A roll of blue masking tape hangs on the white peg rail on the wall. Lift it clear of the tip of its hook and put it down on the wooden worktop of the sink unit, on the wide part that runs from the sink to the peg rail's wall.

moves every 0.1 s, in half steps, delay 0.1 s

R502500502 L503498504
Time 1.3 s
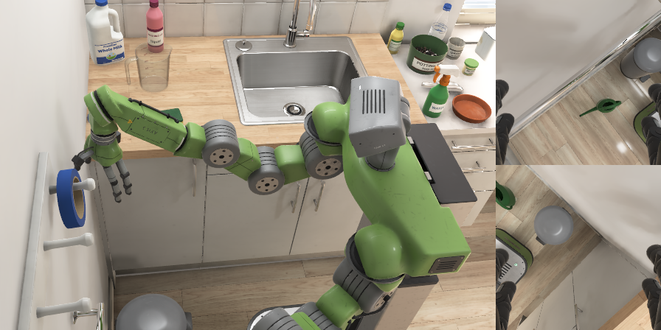C547 R425778488489599498420492559126t518426647i518573647m482574647r482426647e500751501 L458768339460590518549505587126t518574647i518426647m482426647r482574647e534752370

R506498501500496502500
R510498497499490506500
R519496489500480514500
R529490480503470524500
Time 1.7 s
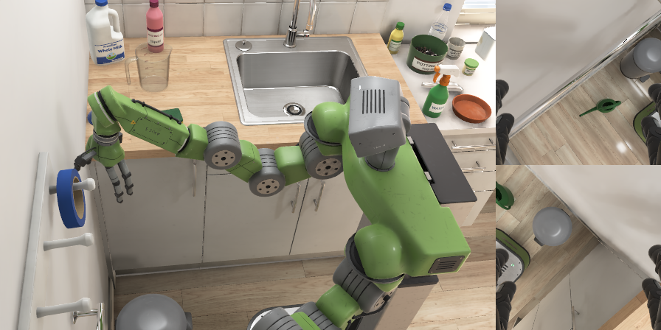C547 R426778487486599498417489555126t518426647i518575646m482574647r482426647e501753501 L458768339460590518549504587126t518574647i518426647m482426647r482574647e534752370

R538484472506462529500i500501500
R544482468507456533500i500498501
R543480464511454535500
R539476462515454536500
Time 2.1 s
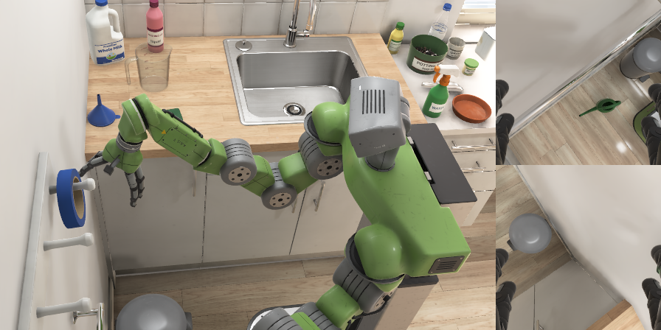C547 R433775481463593495410466528126t518426647i518576646m482574647r482426647e511765498 L458768339460590518549504587126t518574647i518426647m482426647r482574647e534752370

R535474461517458536500
R535472461517460536500i500499500
R535468459521460537500
R532464457525462537500
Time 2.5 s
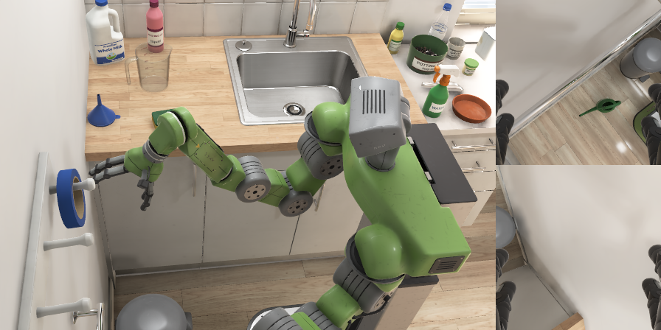C547 R440767470438578491423438489126t518426647i518574647m482574647r482426647e523779493 L458768339460590518549504587126t518574647i518426647m482426647r482574647e534752370

R530462457528466538500
R528462458528468538500
R526460456530470538500
R524458454532472540500
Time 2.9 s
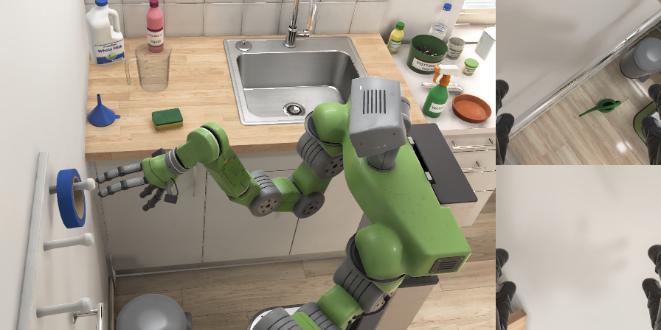C547 R446758460421560489450425457126t518426647i518574646m482574647r482426647e530786488 L458768339460590518549504587126t518574647i518426647m482426647r482574647e534752370

R522456454534474540500
R520454453536478541500
R520454453536480541500
R518452453536482541500
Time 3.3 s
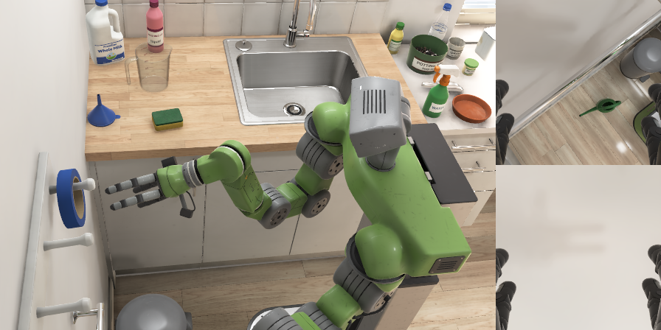C547 R449749450409540487478429433126t518426647i518574646m482574647r482426647e535790484 L458768339460590518549504587126t518574647i518426647m482426647r482574647e534752370

R513452452538486543500
R509450452538490543500
R507450452540492543500
R505450453540496543500
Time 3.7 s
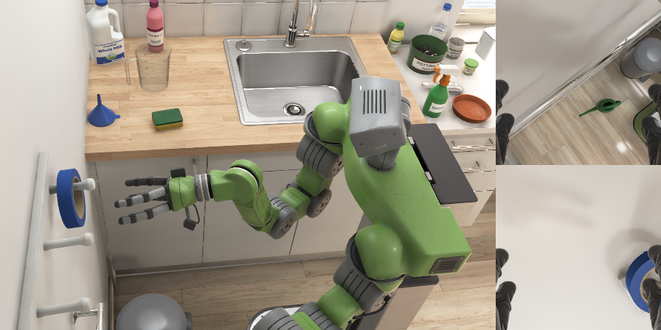C547 R451736438402512486507454412126t518426647i518574646m482574647r482426647e539795477 L458768339460590518549504587126t518574647i518426647m482426647r482574647e534752370

R503452453541498545500
R500454456538500543500
R495460462536504539500
R491468467529506534500
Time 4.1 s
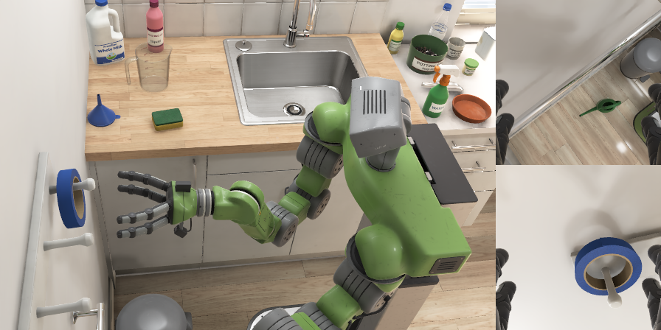C547 R451727428402489486516482403126t518426647i518574646m482574647r482426647e540796473 L458768339460590518549505587126t518574647i518426647m482426647r482574647e534752370

R492478475522504525500
R494486485512502516500
R495492495507502509500
Re484520484
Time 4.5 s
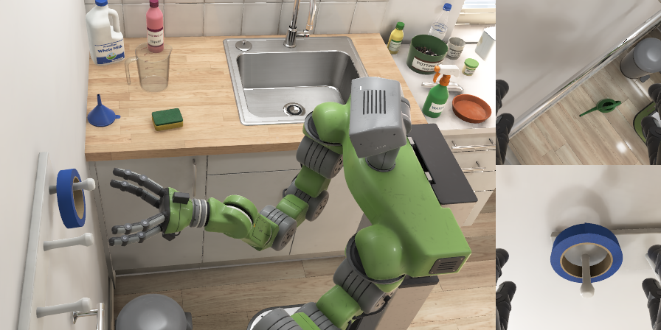C547 R449722423404475486514500401126t518426647i518574646m482574647r482426647e539797471 L458768339460590518549504587126t518574647i518426647m482426647r482574647e534752370

R501498504500500502500
hold
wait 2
R503498506
R503496508
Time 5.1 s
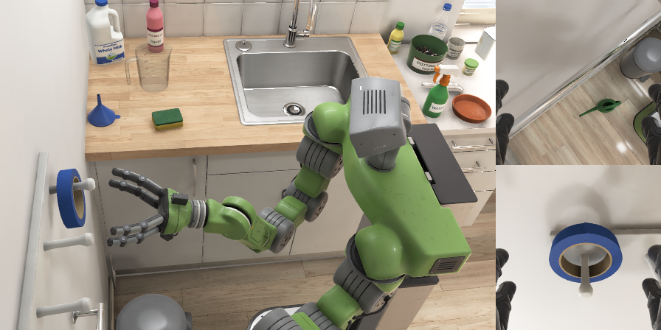C547 R449722423404474486514500401126t518426647i518574646m482574647r482426647e538798470 L458768339460590518549504587126t518574647i518426647m482426647r482574647e534752370

R503496508
hold
hold
R498492500
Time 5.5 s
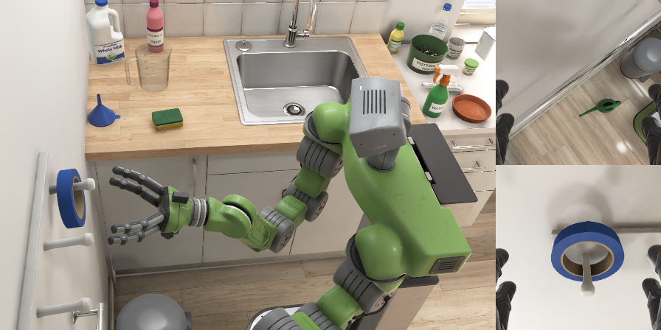C547 R449722423404474486514500401126t518426647i518574646m482574647r482426647e538798470 L458768339460590518549504587126t518574647i518426647m482426647r482574647e534752370

R493482495
R480466489498498500500e475476479
R467458484e466466475
R457462484500498502500
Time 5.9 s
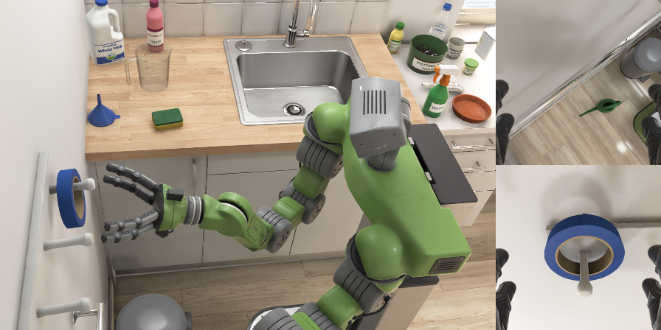C547 R444716421405474486515499401126t518426647i518574646m482574647r482426647e533793466 L458768339460590518549504587126t518574647i518426647m482426647r482574647e534752370

R452472487500498502500
R454486492
R463492497
R478498499
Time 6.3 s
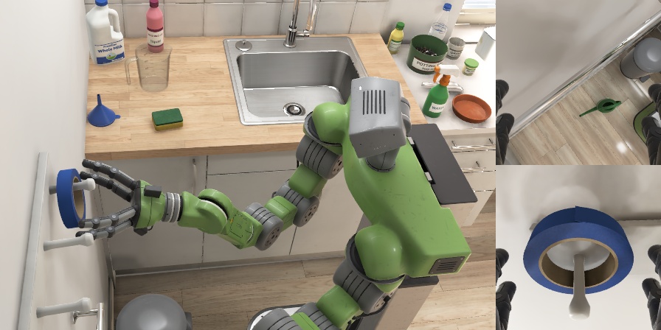C547 R435712418405473485515500401126t518426647i518574646m482574647r482426647e528788465 L458768339460590518549505587126t518574647i518426647m482426647r482574647e534752370

R490498499
R496498503
hold
hold
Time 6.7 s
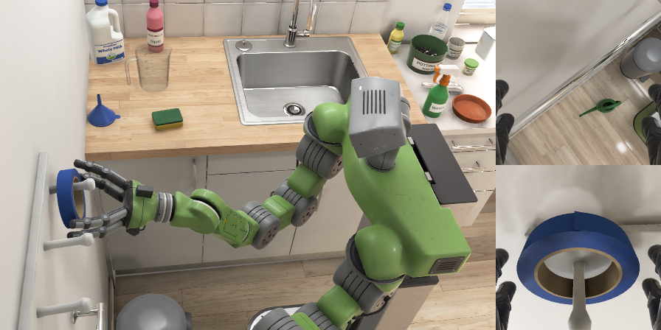C547 R432712418405473485516500401126t518426647i518574646m482574647r482426647e526787464 L458768339460590518549504587126t518574647i518426647m482426647r482574647e534752370

hold
Rt500505500i500495500m500495500r500505500
hold
Rt500505500i500495500m500496500r500504500
Rt500503500i500495500m500496500r500504500
Rt500503500i500495500m500496500r500504500
Rt500503500i500495500m500496500r500504500
Rt500503500i500496500m500496500r500504500
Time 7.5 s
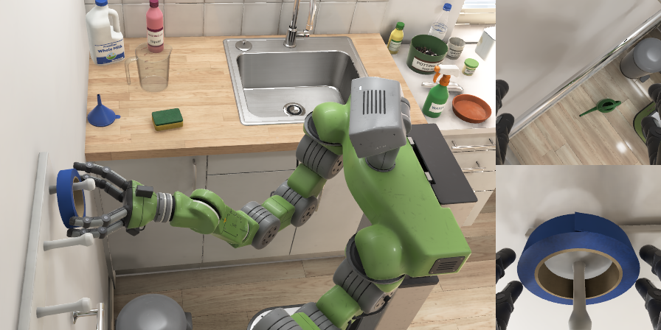C547 R432712418405473485516500401115t518433647i518565647m482566647r482434647e526787465 L458768339460590518549504587126t518574647i518426647m482426647r482574647e534752370

Rt500503500i500496500m500496500r500504500
Rt500503500i500496500m500496500r500504500
Rt500503500i500495500m500496500r500504500
Rt500503500i500495500m500496500r500504500
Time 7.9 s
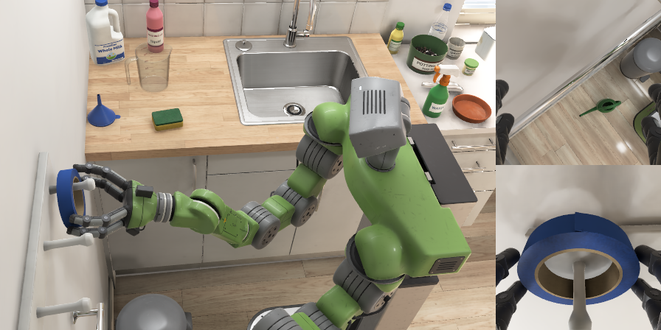C547 R432712418405473485516500401105t518438647i518559647m482560647r482440647e526787465 L458768339460590518549504587126t518574647i518426647m482426647r482574647e534752370

Rt500503500i500495500m500496500r500504500
Rt500503500i500501500m500501500r500499500
Rt500503500i500501500
Ri500493501m500495501r500506501
Rt500509501i500481501m500483501r500517501
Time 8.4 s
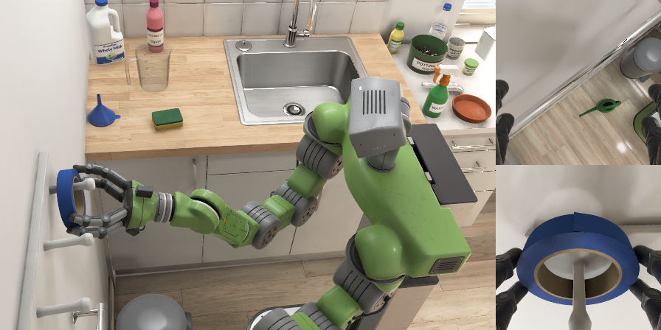C547 R432712418405473485516500401100t518442647i518559647m482560647r482440647e526787465 L458768339460590518549504587126t518574647i518426647m482426647r482574647e534752370

Rt500516501i500470499m500472500r500527500
Rt500519501i500469499m500471500r500529500
R503496504r500529500
R503490504i500471499m500473500
R507478505
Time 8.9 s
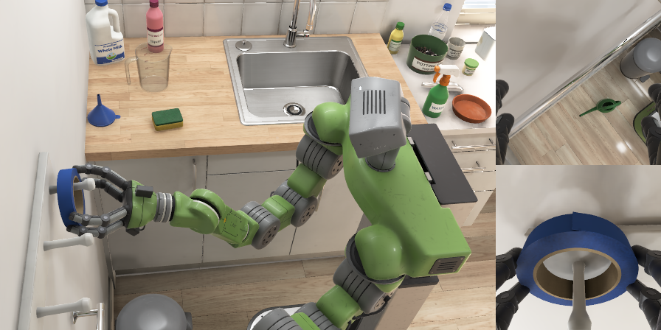C547 R432712418405473485516500401096t519443647i518555647m482556647r482442647e526787465 L458768339460590518549504587126t518574647i518426647m482426647r482574647e534752370

R511464505
R523460507
R538468511
R554474512
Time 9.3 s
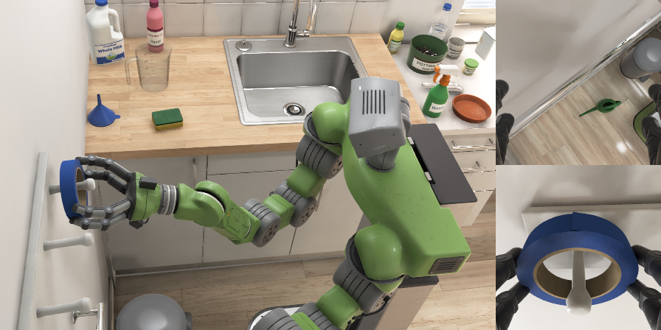C547 R435705418405473485516500401096t519443647i518555647m482556647r482442647e526783463 L458768339460590518549504587126t518574647i518426647m482426647r482574647e534752370

R564482513
R569488516
R567490517
R554490512
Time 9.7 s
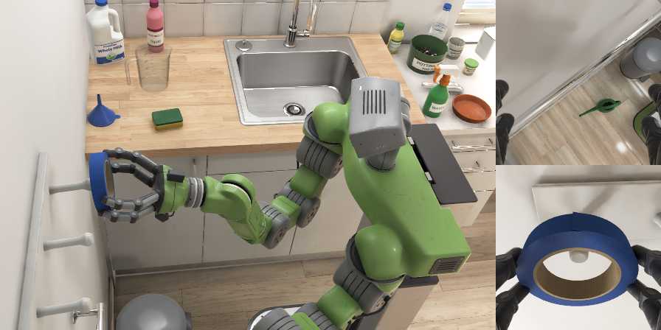C547 R449702420405473485516500401096t519443647i518555647m482556647r482442647e532784463 L458768339460590518549504587126t518574647i518426647m482426647r482574647e534752370

R538492509
R521496507
hold
hold
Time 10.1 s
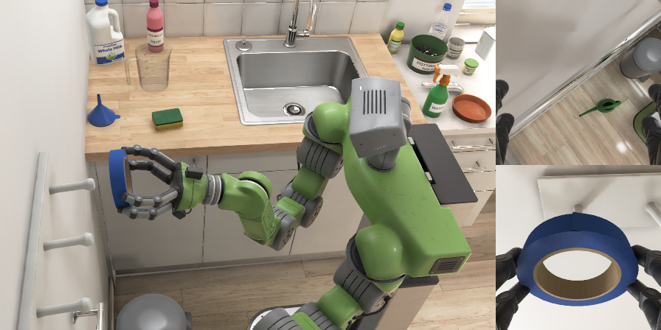C547 R456701422405473485516500401096t519443647i518555647m482556647r482442647e537785462 L458768339460590518549504587126t518574647i518426647m482426647r482574647e534752370

hold
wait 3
R504498501
hold
hold
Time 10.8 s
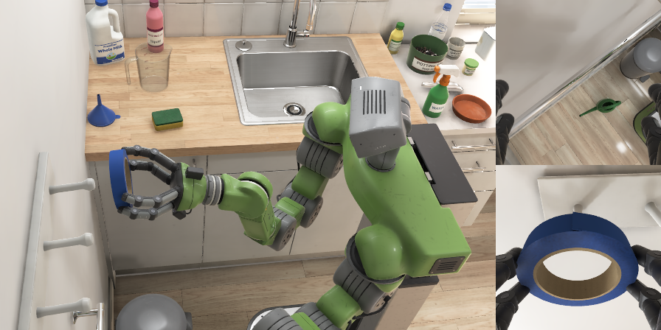C547 R456701421405473485516500401096t519443647i518555647m482556647r482442647e537785462 L458768339460590518549504587126t518574647i518426647m482426647r482574647e534752370

hold
E492501
E470505
E446509
E433511
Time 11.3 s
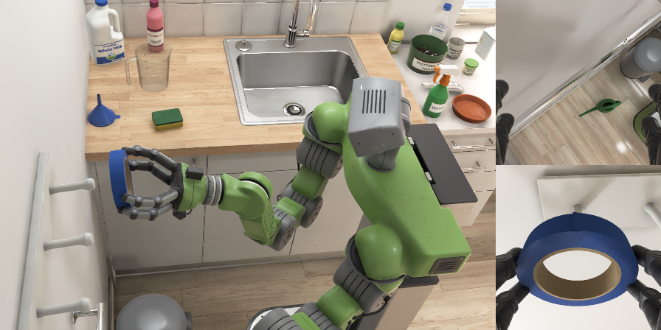C547 R456701421405473485516500401096t519443647i518555647m482556647r482442647e537785462 L458768339460590518549504587126t518574647i518426647m482426647r482574647e534752370

E443510
hold
hold
hold
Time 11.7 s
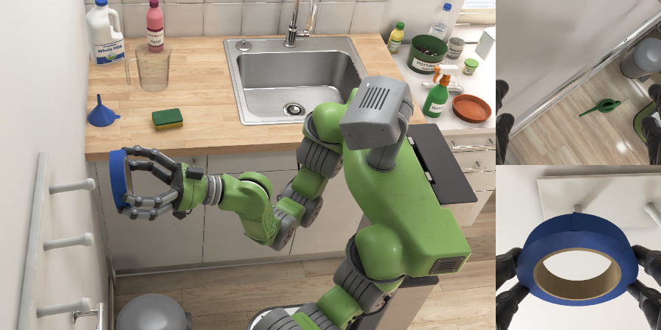C547 R456701421405473485516500401096t519443647i518555647m482556647r482442647e537785462 L458768339460590518549504587126t518574647i518426647m482426647r482574647e534752370

hold
hold
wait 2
R502500514
R500504529501504497500
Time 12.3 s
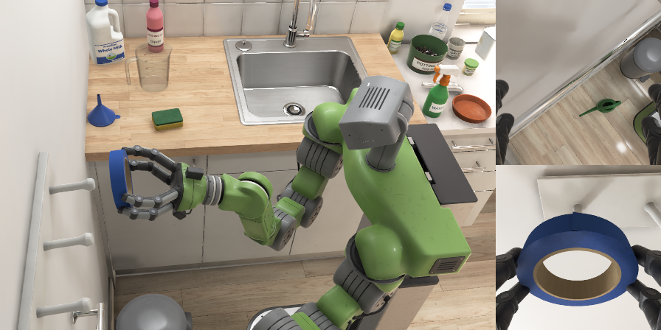C547 R456701422405473485516500401096t519443647i518555647m482556647r482442647e537785462 L458768339460590518549504587126t518574647i518426647m482426647r482574647e534752370

R498512552501508493500
R497518574499510489500
R497524592500514487500
R500526602501516484500e500510538
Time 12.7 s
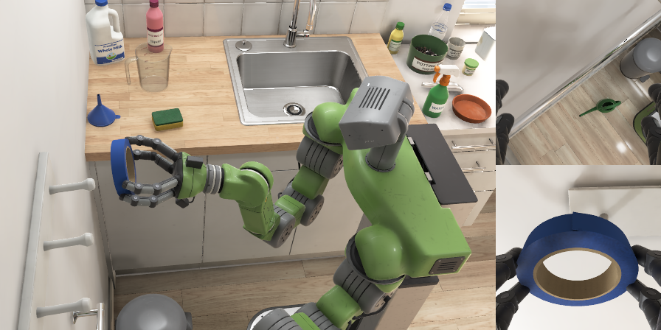C547 R455705437402480492508500400096t519443647i518555647m482556647r482442647e536788468 L458768339460590518549504587126t518574647i518426647m482426647r482574647e534752370

R501530606501516484500
R502530607501516484500
R502532607499516483500
R504534607499516483500
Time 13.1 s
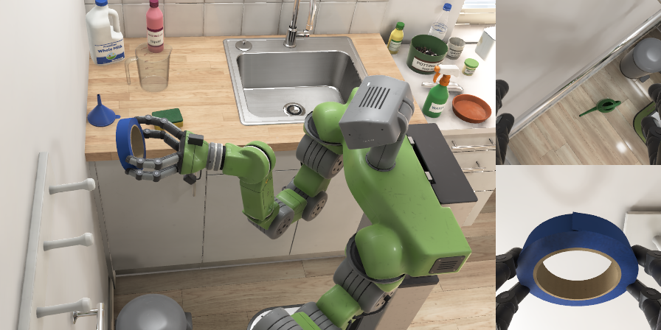C547 R455713460400492502498500400096t519443647i518555647m482556647r482442647e536790477 L458768339460590518549504587126t518574647i518426647m482426647r482574647e534752370

R506534606499516483500
R508534605498518481500
R509536604498516481500
R509536602499516483500
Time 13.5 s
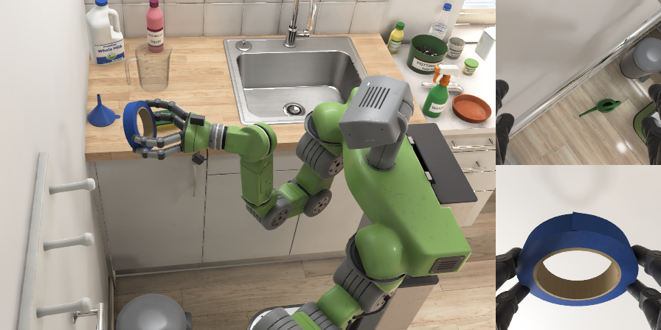C547 R456720480401503512487500401096t519443647i518555647m482556647r482442647e536792484 L458768339460590518549504587126t518574647i518426647m482426647r482574647e534752370

R509536604497516484500i501471499m501473500r501530500
R509538604496516482500
R512540605496516482500
R513538602496516482500
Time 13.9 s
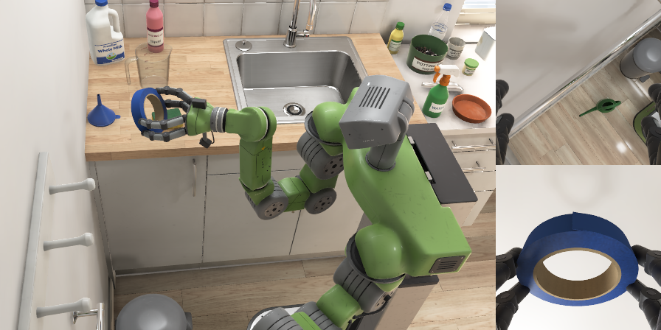C547 R459730505404516524476500403096t519443647i518555647m482556647r482442647e534795497 L458768339460590518549504587126t518574647i518426647m482426647r482574647e534752370

R513538602496514482500
R513540602494514483500
R513542602494516483500
R515542601493516481500
